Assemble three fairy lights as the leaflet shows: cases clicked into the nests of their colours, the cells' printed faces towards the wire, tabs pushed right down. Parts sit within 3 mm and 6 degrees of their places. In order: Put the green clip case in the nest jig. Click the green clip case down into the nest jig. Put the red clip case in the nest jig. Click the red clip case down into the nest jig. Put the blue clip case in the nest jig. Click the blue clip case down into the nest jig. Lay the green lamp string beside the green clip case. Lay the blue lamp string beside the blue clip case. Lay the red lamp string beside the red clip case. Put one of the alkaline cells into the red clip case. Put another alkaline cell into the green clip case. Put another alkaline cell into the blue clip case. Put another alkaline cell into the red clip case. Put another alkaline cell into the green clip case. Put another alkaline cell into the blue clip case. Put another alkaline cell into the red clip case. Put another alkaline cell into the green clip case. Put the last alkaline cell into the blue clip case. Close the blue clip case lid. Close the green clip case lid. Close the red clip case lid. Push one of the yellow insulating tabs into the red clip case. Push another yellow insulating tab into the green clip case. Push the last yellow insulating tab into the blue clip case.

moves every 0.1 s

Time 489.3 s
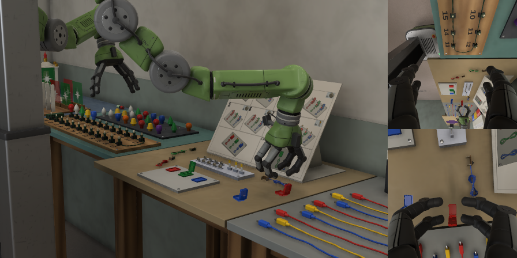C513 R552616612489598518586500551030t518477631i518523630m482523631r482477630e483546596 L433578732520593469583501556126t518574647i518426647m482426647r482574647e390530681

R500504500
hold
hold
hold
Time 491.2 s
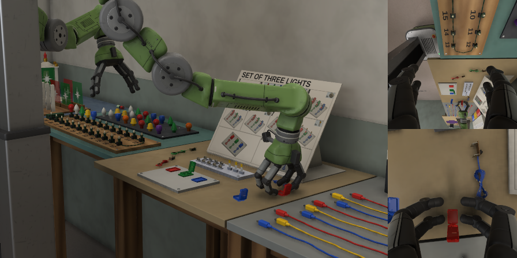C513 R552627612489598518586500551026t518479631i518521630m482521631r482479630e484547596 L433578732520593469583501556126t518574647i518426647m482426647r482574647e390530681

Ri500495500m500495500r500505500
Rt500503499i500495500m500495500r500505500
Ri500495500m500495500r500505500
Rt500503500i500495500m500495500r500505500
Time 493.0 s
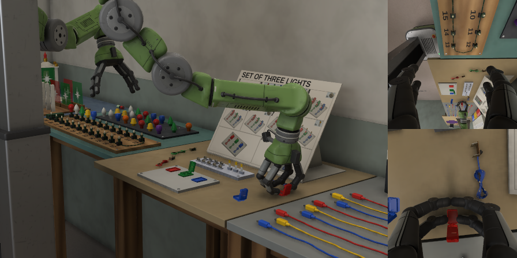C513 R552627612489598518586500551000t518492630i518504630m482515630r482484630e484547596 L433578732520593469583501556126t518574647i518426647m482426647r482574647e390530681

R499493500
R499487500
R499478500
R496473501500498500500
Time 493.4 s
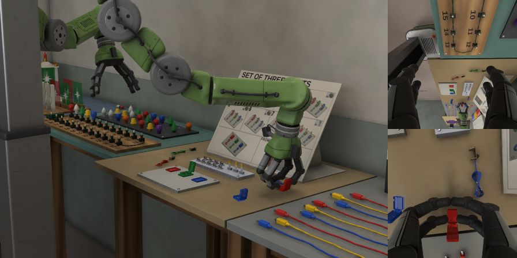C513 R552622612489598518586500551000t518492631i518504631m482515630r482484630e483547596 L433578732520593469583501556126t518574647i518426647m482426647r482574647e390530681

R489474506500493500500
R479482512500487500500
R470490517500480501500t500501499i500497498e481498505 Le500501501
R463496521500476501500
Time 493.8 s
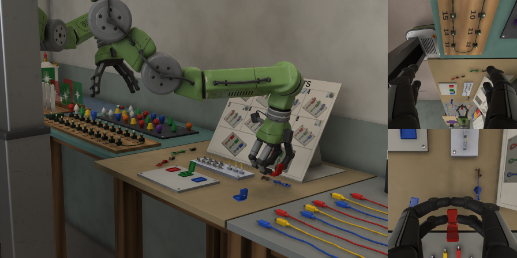C513 R545614616487598516576500565000t518492631i518504631m482515630r482484630e476547597 L433578732520593469583501556126t518574647i518426647m482426647r482574647e390530681

R458499525500472501500
R453501527500469500500
R451500528500468500500
R450500528500468501500i500498498
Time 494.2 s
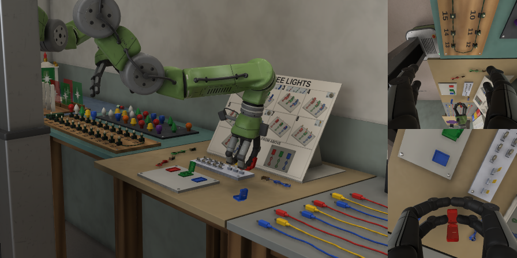C513 R526614627482598508542500591000t518491630i518504630m482515630r482484630e464548598 L433578732520593469583501556126t518574647i518426647m482426647r482574647e390530681

R450500529500467501500
R450500529501467501500
R450500529501468501500
R451499529501468501500
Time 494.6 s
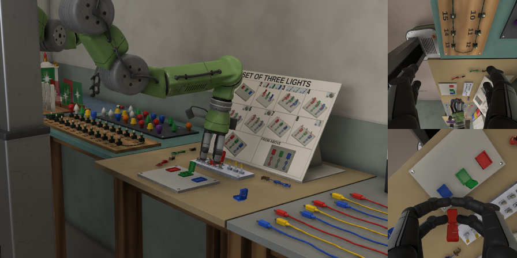C513 R506614639480598499496501600000t518491630i518504630m482515630r482484630e455548596 L433578732520593469583501556126t518574647i518426647m482426647r482574647e390530681

R452500528500468501500
R454500527501470501500
R459500523501474501500
R465502519501478501500
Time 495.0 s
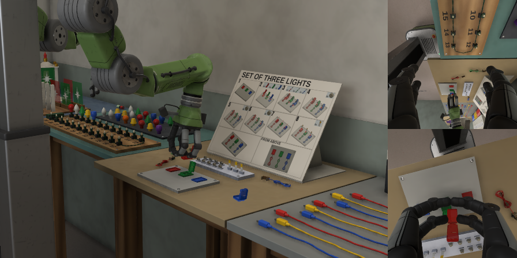C513 R487614650482598490455501589000t518491630i518504630m482515630r482484630e452547595 L433578732520593469583501556126t518574647i518426647m482426647r482574647e390530681

R475510514501484501500
R483517510501489501500
R492517505
R497512501
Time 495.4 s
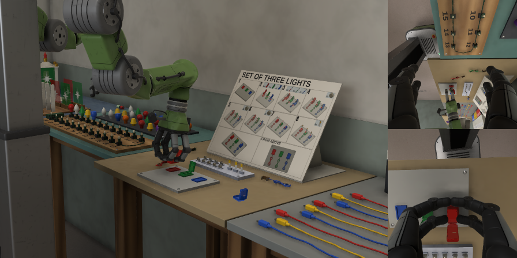C513 R479619655483598487440500580000t518491630i518504630m482515630r482484630e452549596 L433578732520593469583501556126t518574647i518426647m482426647r482574647e390530681

R499506499500500500500
R500502499
hold
hold
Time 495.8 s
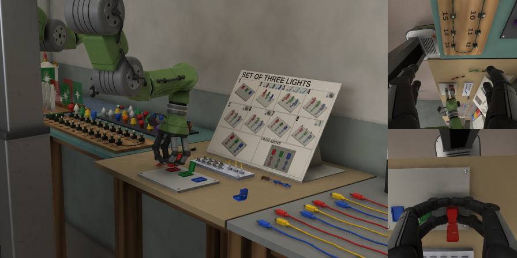C513 R479621655483598487440500580000t518491630i518504630m482515630r482484630e452549596 L433578732520593469583501556126t518574647i518426647m482426647r482574647e390530681

R500502499499501501500
R500504500498502503500
R499505500
R499504500499500501500
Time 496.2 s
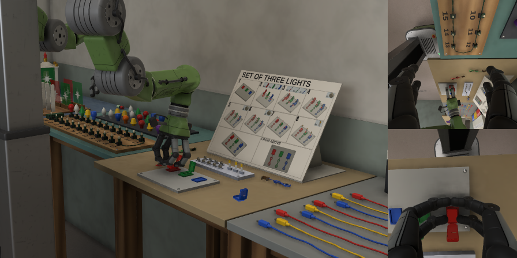C513 R479623655480597485441500581000t518491630i518504630m482515630r482484630e453549598 L433578732520593469583501556126t518574647i518426647m482426647r482574647e390530681

R499503499
R500500499500500500500
hold
Rm500497499
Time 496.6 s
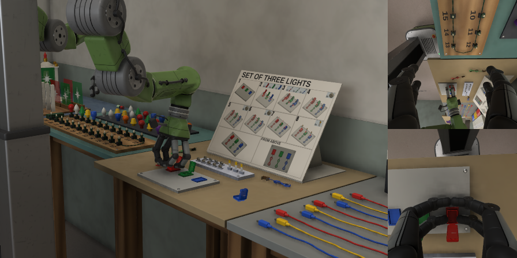C513 R479623655480597485441501581000t518491630i518504630m482515630r482484630e453549598 L433578732520593469583501556126t518574647i518426647m482426647r482574647e390530681

hold
Rt500501499
Rt500498500i500502500m500499500r500502500
Rt500492500i500510500m500502500r500499500
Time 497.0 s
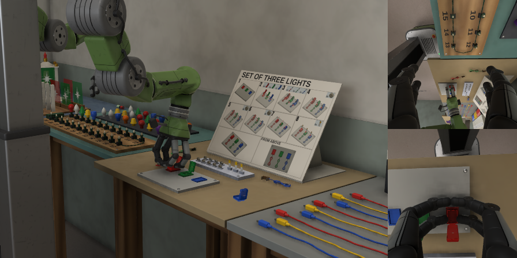C513 R479623655480597485441501581000t518491630i518505630m482515630r482484630e453549598 L433578732520593469583501556126t518574647i518426647m482426647r482574647e390530681

R499500499t500489501i500515500m500504500r500497500
Rt500492500
Rt500496500i500507501
hold
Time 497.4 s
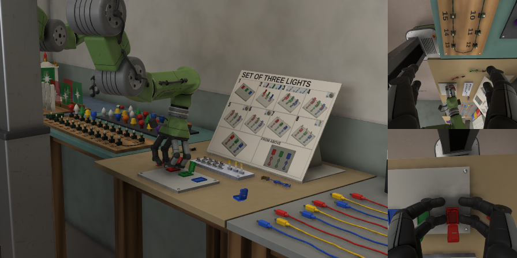C513 R479623655480597485441501581023t518480631i518519631m482519630r482482630e453549598 L433578732520593469583501556126t518574647i518426647m482426647r482574647e390530681

Rt500501500
Rt500501500
R500499499502500497500
R500498499505499495500
R499498498505499494500
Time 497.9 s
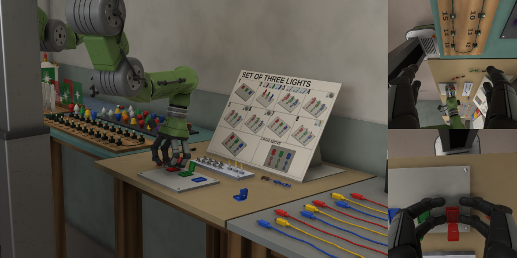C513 R479623655484598488441500580022t518481631i518519631m482519630r482481630e452550596 L433578732520593469583501556126t518574647i518426647m482426647r482574647e390530681

R499497498505499495500
hold
R500499499501500498500
R500500500500500499500
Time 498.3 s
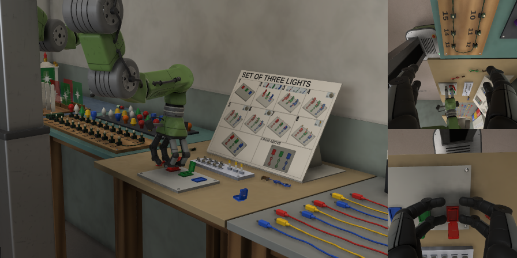C513 R479623655489599492440500580022t518481631i518519631m482519630r482481630e450550593 L433578732521593469583501556126t518574647i518426647m482426647r482574647e390530681

hold
R500500499t500503500i500497500m500497500r500502500
Rt500505500i500495500m500495500r500504500
Ri500495500r500504501
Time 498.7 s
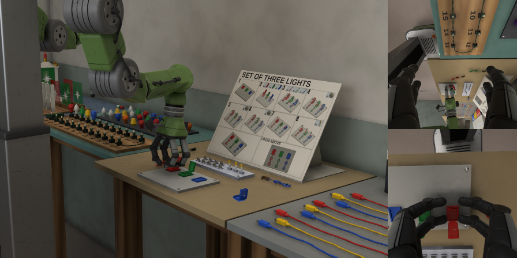C513 R479623655489599492440500580017t518484631i518517631m482516631r482483630e450550593 L433578732520593469583501556126t518574647i518426647m482426647r482574647e390530681

Rt500503500i500495500m500495500r500504501
Rt500503500i500495500m500495500r500505500
Rt500503500i500495500m500495500r500505500
Rt500503500i500495500m500495500r500505500
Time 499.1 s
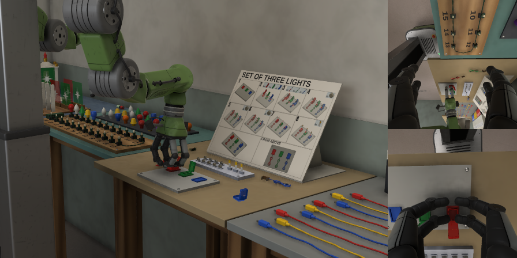C513 R479623655489599492440500580007t518488631i518511631m482511631r482489631e450550593 L433578732520593469583501556126t518574647i518426647m482426647r482574647e390530681

Rt500504500i500495500m500495500r500505500
Rt500504500i500495500m500495500r500505500
Rt500504500i500496500r500505500
Rt500504500
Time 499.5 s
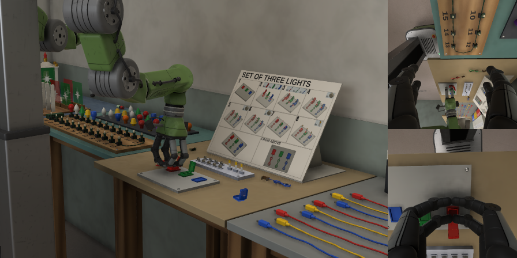C513 R479623655489599492440500580000t518492631i518506631m482506631r482493632e450550593 L433578732520593469583501556126t518574647i518426647m482426647r482574647e390530681

R500503500t500501499i500496498m500496498r500504498
R501507500t500502498i500495497m500494497r500505497
R500509500
R499510499
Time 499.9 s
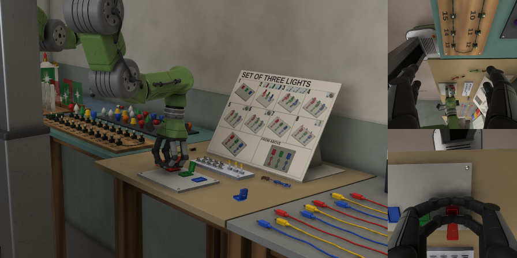C513 R480624655489599492440500580000t518493631i518505631m482505630r482494630e450550593 L433578732521593469583501556126t518574647i518426647m482426647r482574647e390530681

R500513498
R500516498m500496500
R500518498m500497500r500504500
R500519498m500498501
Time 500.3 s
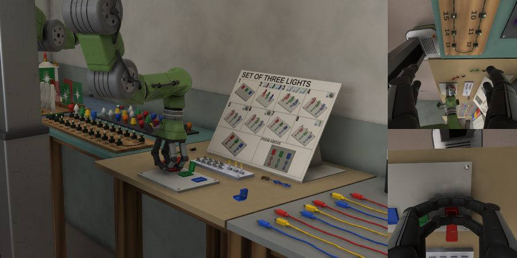C513 R480625655491599494440500580000t518493631i518505631m482504627r482493627e450550593 L432578732521593469583500556126t518574647i518426647m482426647r482574647e390530681

Rr500504502
R501517497
Rr500504503
Rt500501499m500499504
Ri500497498r500503504
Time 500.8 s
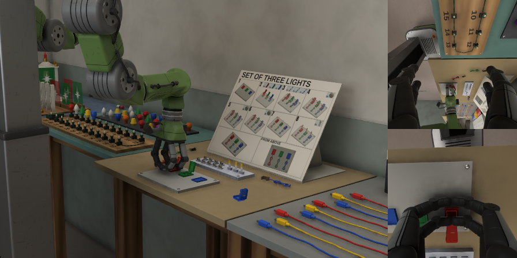C513 R480626655492600494440500580000t518492631i518505631m482505625r482493626e450551593 L432578732521593469583500556126t518574647i518426647m482426647r482574647e390530681

R501511497t500497500i500502499m500505505r500498505
R501503497t500489500i500512500m500514506r500488505
R501492498t500485500i500518500m500520505r500482505
R500481498498500503500t500488500m500521505r500480505
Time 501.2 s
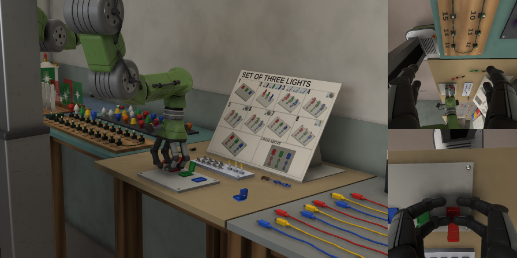C513 R480624655490599492440500580022t518480631i518518631m482515629r482484629e450551593 L433578733520593469583501556126t518574647i518426647m482426647r482574647e390530681

R501471498500502502500m500522504r500480504
R503472493500505501500m500507501r500494501
R509481486499512501500m500499500r500501500
R516492479499519501500
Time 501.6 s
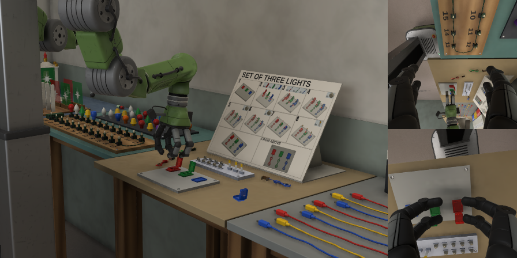C513 R483614651487599493450499586031t518476631i518523631m482526631r482474631e449548591 L433578732521593469583500556126t518574647i518426647m482426647r482574647e390530681

R524498472499528501500
R530500466499534501500
R535500460499539501500m500499500r500501500
R537500457499542501500t500501500m500499500r500502500
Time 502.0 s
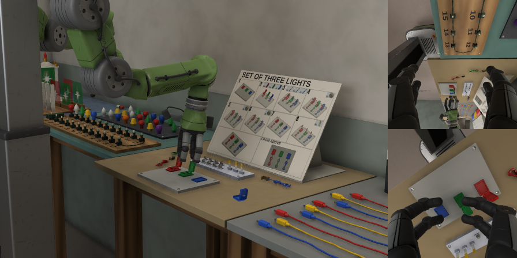C513 R495614637483599500497499600031t518476631i518523631m482524631r482476631e446548589 L433578732520593469583501556126t518574647i518426647m482426647r482574647e390530681

R538500455499544501500m500499500
R538500454500545501500r500501500
R538500454500544501500
R537500455500543501500
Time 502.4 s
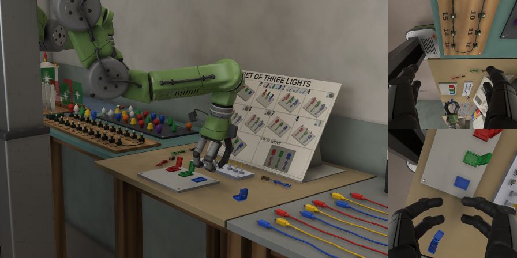C513 R511614619484598512557499582030t518477631i518523631m482523630r482477631e446549592 L433578732521593469583501556126t518574647i518426647m482426647r482574647e390530681

R534500460500540501500
R530500464500535500500
R524502471499528500500
R517504478499521500500
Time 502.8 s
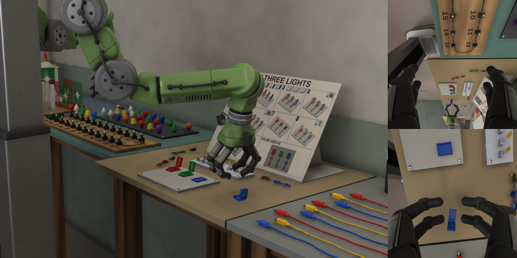C513 R523615606490598519588500548030t518477631i518523631m482523630r482477631e451551593 L433578732520593469583501556126t518574647i518426647m482426647r482574647e390530681

R510507487499513500500
R505509494500506499500
R500507498
hold
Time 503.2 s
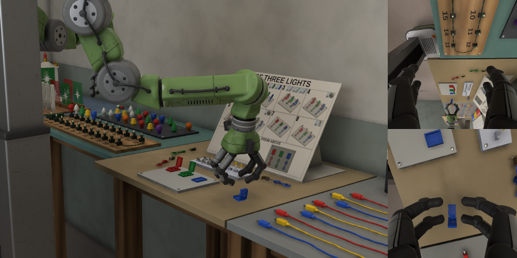C513 R525618603492598519592500540030t518477631i518523631m482523630r482477631e453551593 L433578732520593469583501556126t518574647i518426647m482426647r482574647e390530681

hold
hold
R499505499
R499510499
R499516499
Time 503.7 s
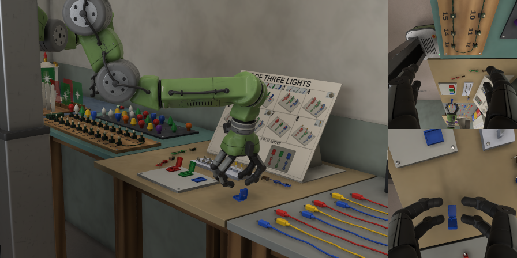C513 R524620603492598519591500541030t518477631i518523631m482523630r482477631e453552593 L433578732520593469583501556126t518574647i518426647m482426647r482574647e390530681

R499519498
R498517499
R500511499
R499505499
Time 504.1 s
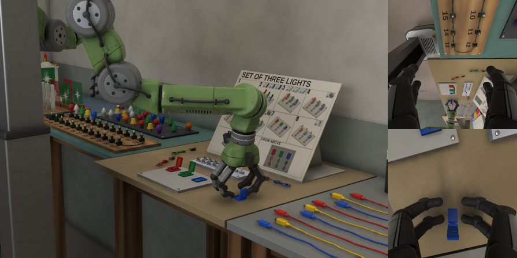C513 R524626603492598519591500541030t518477631i518523631m482523630r482477631e454553593 L433578732520593469583501556126t518574647i518426647m482426647r482574647e390530681

R499502499
hold
hold
Rt500502500i500497500m500497500r500503500
Rt500504500i500495500m500495500r500505500
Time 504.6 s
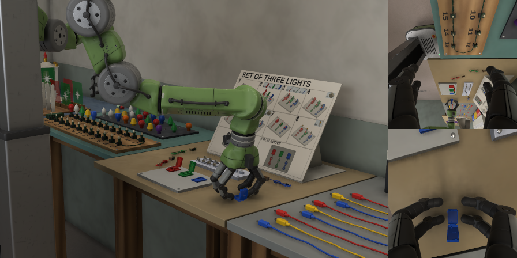C513 R524627603492598519591500541028t518478631i518522631m482522630r482478631e453553593 L433578732520593469583501556126t518574647i518426647m482426647r482574647e390530681

Rt500504500i500495500m500495500r500505500
Rt500503500i500495500m500495500r500505500
Rt500503500i500495500m500495500r500505500
Rt500503500i500495500m500495500r500505500
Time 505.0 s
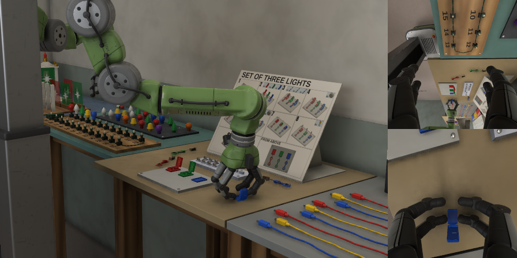C513 R524627603492598519591500541019t518482631i518517631m482517631r482484631e453553593 L433578732520593469583501556126t518574647i518426647m482426647r482574647e390530681

Rt500503500i500495500m500495500r500505500
Rt500504500i500495500m500501500r500500499
Rt500504500i500495500m500500499r500500499
Rt500504500i500495500m500500499
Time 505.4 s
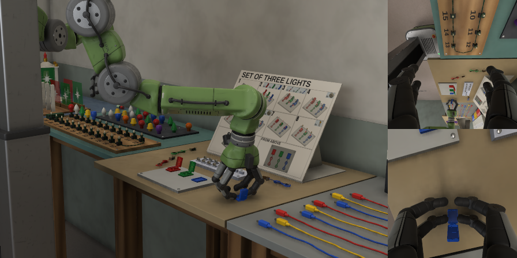C513 R524627603492598519591500541007t518487631i518510631m482516631r482484631e453553593 L433578732520593469583501556126t518574647i518426647m482426647r482574647e390530681

Rt500504500i500495500
Rt500504500i500495500
Rt500504500
Rt500504500
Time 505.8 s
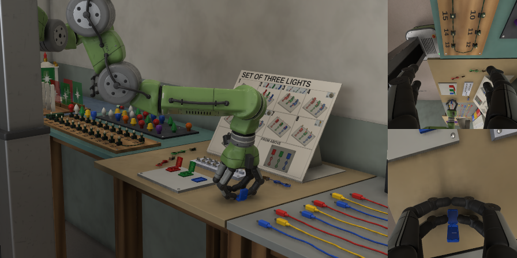C513 R524627603492598519591500541000t518492631i518506631m482516631r482484631e453553593 L433578732520593469583501556126t518574647i518426647m482426647r482574647e390530681

Rt500504500
Rt500500498i500497498m500498499r500502499
Rt500500498i500495497m500497499r500504499
hold
R499498499t500502499m500496499r500504499
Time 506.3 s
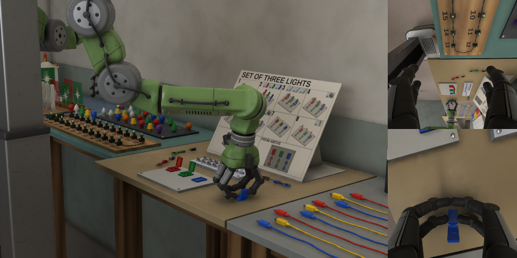C513 R524627603492598519591500541000t518492630i518504631m482516630r482485630e453553593 L433578732520593469583501556126t518574647i518426647m482426647r482574647e390530681

R499494499
R499487500
R499478500
R498472502500497500500
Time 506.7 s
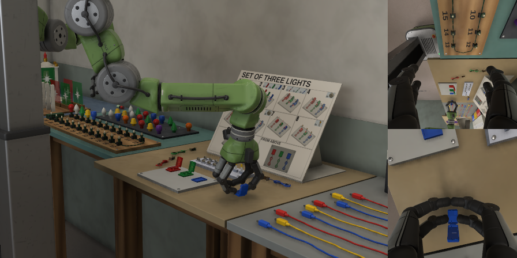C513 R524622603492598519591499541000t518492631i518504631m482516631r482485631e453552593 L433578732520593469583501556126t518574647i518426647m482426647r482574647e390530681

R493475506500487500500
R488482512500476501500
R484491517500468501500
R482497520500463500500
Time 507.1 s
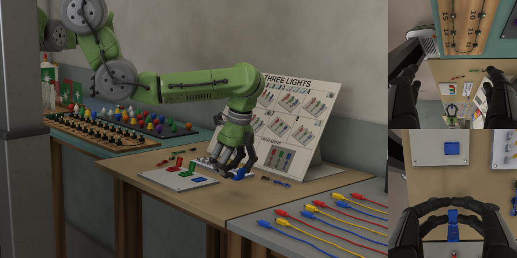C513 R519614609486598515571500570000t518492631i518504631m482516631r482485631e451550594 L433578732520593469583501556126t518574647i518426647m482426647r482574647e390530681

R478500522500459500500
R478500522500457500500i500497498
R477500523500456501500t500501499
R477499523500455501500
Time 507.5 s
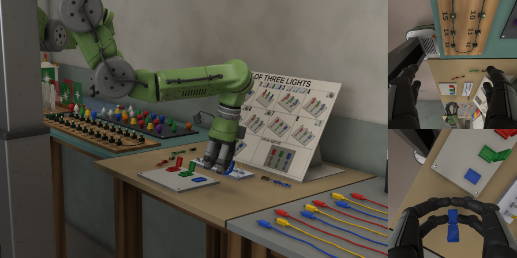C513 R511614617480598505525500597000t518492631i518504630m482516631r482485631e449549593 L433578732520593469583501556126t518574647i518426647m482426647r482574647e390530681

R477499523501456501500
R478500522501457500500
R479500521501461500500
R482501518501466500500
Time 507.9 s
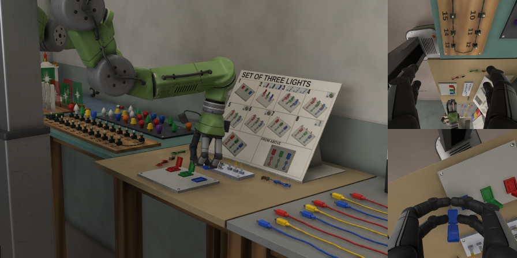C513 R502614626481598492465501594000t518491630i518504630m482516631r482485631e448548592 L433578732520593469583501556126t518574647i518426647m482426647r482574647e390530681

R486509513501474501500
R490517508500482501500
R494517504500491500500
R498513501i500498498
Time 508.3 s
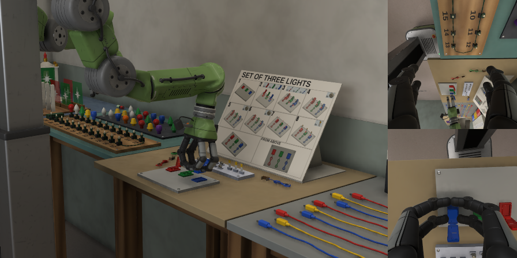C513 R498620630483598487440501580000t518491630i518504630m482516631r482485631e448549592 L433578732520593469583501556126t518574647i518426647m482426647r482574647e390530681

R500506500
R500502499501500500500
hold
hold
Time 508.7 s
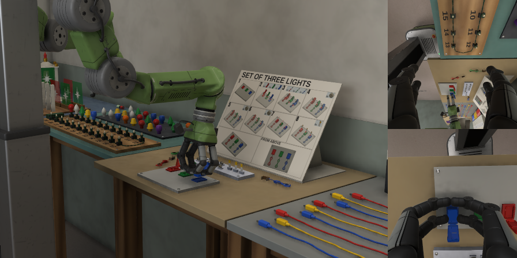C513 R498621630483598488440500580000t518491630i518504630m482516631r482485631e448549592 L433578732520593469583501556126t518574647i518426647m482426647r482574647e390530681

R499503499500501500500
R498506498499501500500
R498507498
R499505498
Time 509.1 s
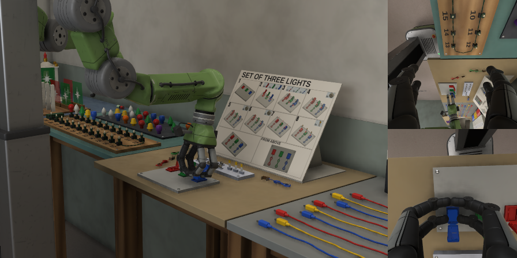C513 R498624630483598487440501580000t518491630i518504630m482516631r482485631e448549592 L433578732520593469583501556126t518574647i518426647m482426647r482574647e390530681

hold
hold
Rr500503498
hold
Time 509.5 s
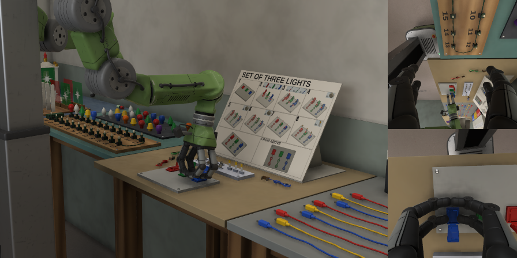C513 R498624630483598487440501580000t518491630i518504630m482516631r482485631e448549592 L433578732520593469583501556126t518574647i518426647m482426647r482574647e390530681

Rt500501499i500498499
Rt500498500i500502500m500498499r500501499
Rt500492500i500510500m500501499r500498499
Rt500489501i500515501m500503500r500496500
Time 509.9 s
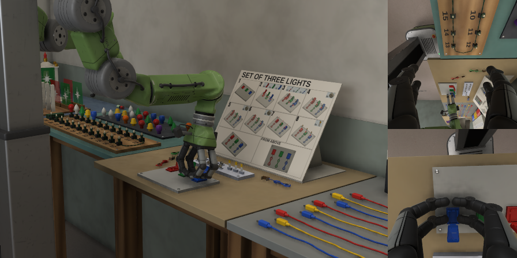C513 R498624630483598487440501580008t518486630i518510630m482516630r482485630e448549592 L433578732520593469583501556126t518574647i518426647m482426647r482574647e390530681

Rm500504500
Rt500496500
Rm500501500
Rt500501500i500500499
Rt500501500
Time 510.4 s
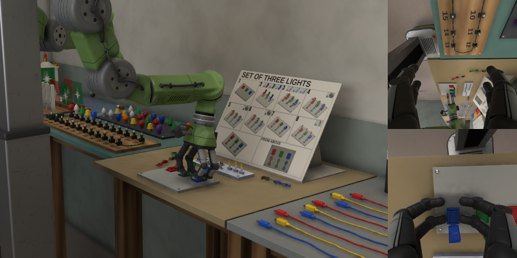C513 R498624630483598487440501580022t518481631i518519630m482519630r482481630e448549592 L433578732520593469583501556126t518574647i518426647m482426647r482574647e390530681

R499499500502500498500
R499497500503500497500
R499496499504500496500
R500497499503499496500
